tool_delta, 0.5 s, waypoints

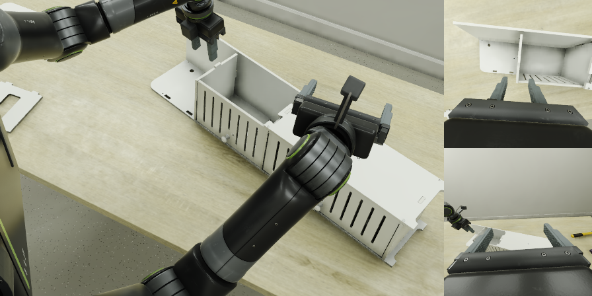R 230 611 628, 38 29 88, 92 0 -40, 110. L 4 863 1038, 13 98 15, 73 1 -69, 45. Camera 1096, 4 76 65, 100 -5 0

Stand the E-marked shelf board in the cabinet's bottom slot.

done
